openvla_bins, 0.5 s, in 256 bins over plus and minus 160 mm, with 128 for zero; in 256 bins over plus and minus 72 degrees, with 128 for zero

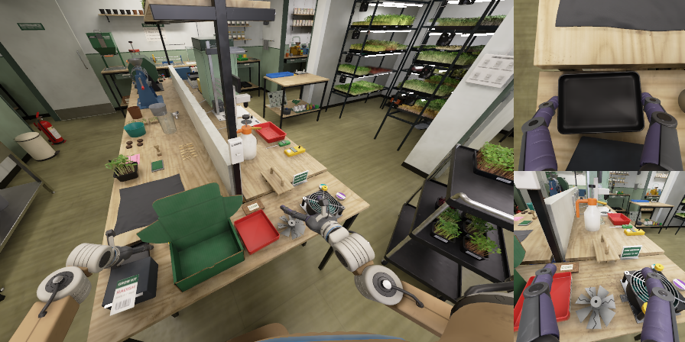R 166 118 624, -27 -32 91, 96 -19 22, 126, tips 0 -74 146, 0 74 147. L -483 326 654, -21 42 88, 88 -31 36, 121, tips 0 70 147, 0 -67 147. Base. Camera 1572, 0 -76 -65

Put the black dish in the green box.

128 128 128 128 128 128 255 128 128 128 128 128 128 122 73 82 135 126 131 214 128 128 128 128 128 128 128 128 128
